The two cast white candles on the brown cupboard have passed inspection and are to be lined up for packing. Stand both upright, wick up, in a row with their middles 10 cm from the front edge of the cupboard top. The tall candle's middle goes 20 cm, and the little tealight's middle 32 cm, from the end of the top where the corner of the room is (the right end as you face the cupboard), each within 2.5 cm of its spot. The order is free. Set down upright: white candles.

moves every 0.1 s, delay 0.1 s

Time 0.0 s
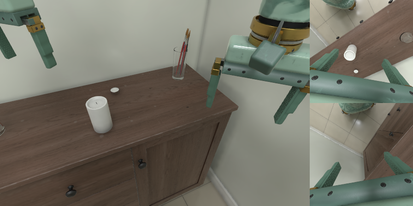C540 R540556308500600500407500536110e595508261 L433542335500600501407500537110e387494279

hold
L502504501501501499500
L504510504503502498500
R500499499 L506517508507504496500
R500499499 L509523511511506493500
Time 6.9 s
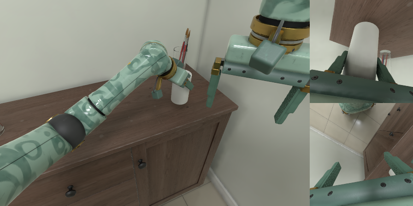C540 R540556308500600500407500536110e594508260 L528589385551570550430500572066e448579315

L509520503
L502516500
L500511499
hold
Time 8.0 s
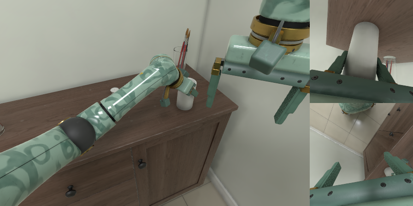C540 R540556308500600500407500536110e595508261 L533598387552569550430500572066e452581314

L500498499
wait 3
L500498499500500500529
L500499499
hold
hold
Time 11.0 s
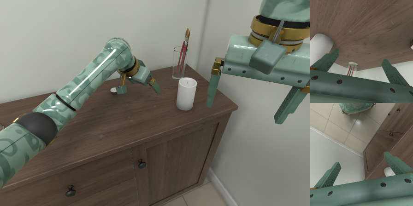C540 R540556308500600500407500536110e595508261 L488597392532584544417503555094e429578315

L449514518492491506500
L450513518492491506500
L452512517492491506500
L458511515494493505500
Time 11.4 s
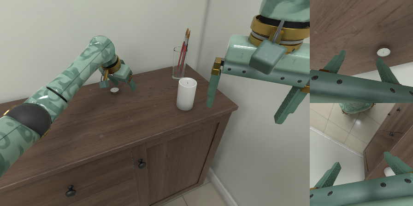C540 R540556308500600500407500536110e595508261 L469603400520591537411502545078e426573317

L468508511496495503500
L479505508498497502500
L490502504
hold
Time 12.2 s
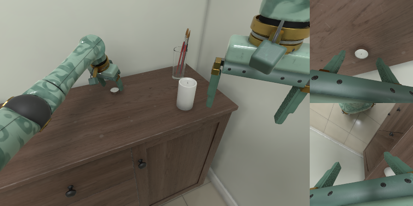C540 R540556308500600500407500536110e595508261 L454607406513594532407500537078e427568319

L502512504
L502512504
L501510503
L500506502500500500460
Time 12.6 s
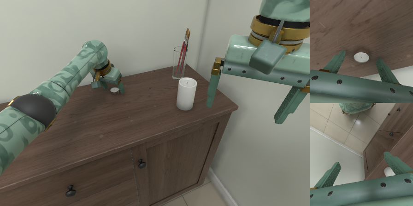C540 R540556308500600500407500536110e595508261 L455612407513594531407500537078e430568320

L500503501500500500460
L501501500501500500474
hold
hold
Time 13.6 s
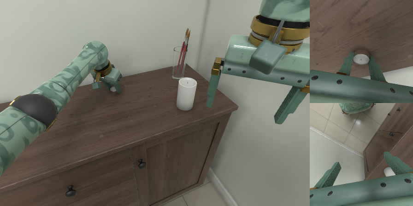C540 R540556308500600500407500536110e595508260 L455611408513594532407500537037e431568320

L500475499
L499484499
hold
hold
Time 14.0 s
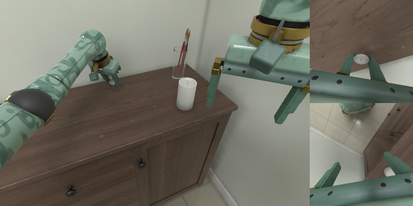C540 R540556308500600500407500536110e595508261 L455603408513594532407500537037e430565321

hold
L507499495
L515499490
L525500483
L535501476
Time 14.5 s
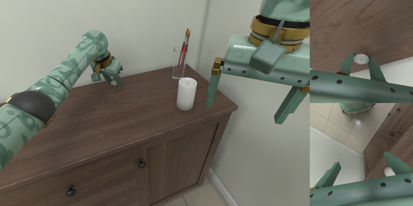C540 R540556308500600500407500536110e595508261 L458603406513594532407500537037e430566320

L541500472
L544500470
L545500469
L545501469
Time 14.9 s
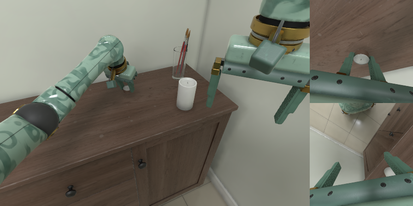C540 R540556308500600500407500536110e595508261 L474604395513594533407500537037e431573318

L545502469
L542503471
L538507473
L531511478
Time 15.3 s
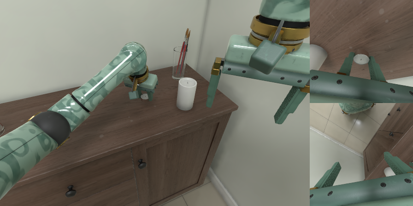C540 R540556308500600500407500536110e595508261 L491605383513594532407500537037e438578316

L522515484
L514517490
L507515495
L502511498
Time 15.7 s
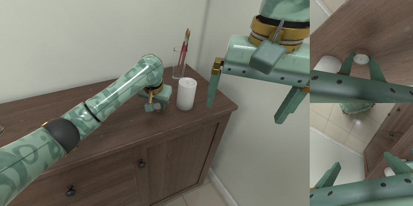C540 R540556308500600500407500536110e595508261 L503611375513594532407500537037e443582314

L500505499
hold
hold
L499500500500500500527
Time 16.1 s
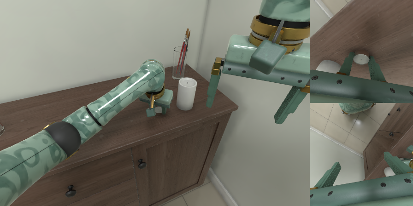C540 R540556308500600500407500536110e595508261 L504614374513594532407500537037e443583313

hold
hold
hold
L500495498500500500514
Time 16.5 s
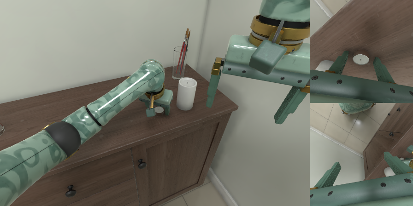C540 R540556308500600500407500536110e595508261 L504614375513594532407500537064e443583313

L499487496
L497475492e494492505
L495462487e492487508
L494454484500500500532
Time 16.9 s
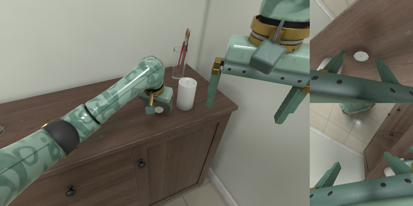C540 R540556308500600500407500536110e595508261 L503611373513594532407500537078e441582314

L493451484
L494456486
L496467489
L498480493
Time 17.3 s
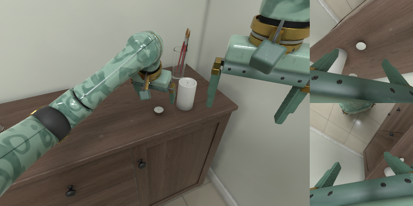C540 R540556308500600500407500536110e595508261 L501590366513594532407500537110e438574318

hold
hold
hold
hold
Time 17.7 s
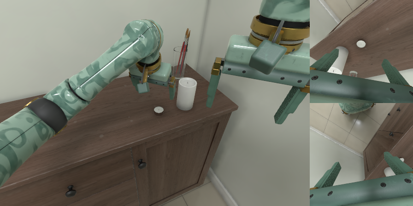C540 R540556308500600500407500536110e595508261 L500585365513594532407500537110e436570320

hold
hold
hold
hold
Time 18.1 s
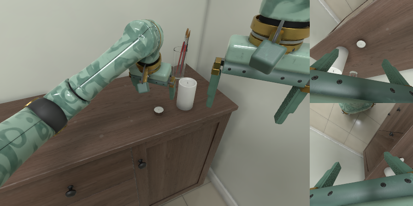C540 R540556308500600500407500536110e595508261 L500585365513594532407500537110e437570320

hold
hold
hold
hold
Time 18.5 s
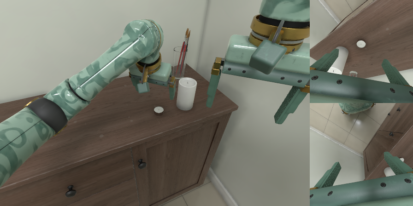C540 R540556308500600500407500536110e595508261 L500585365513594532407500537110e437570320

done
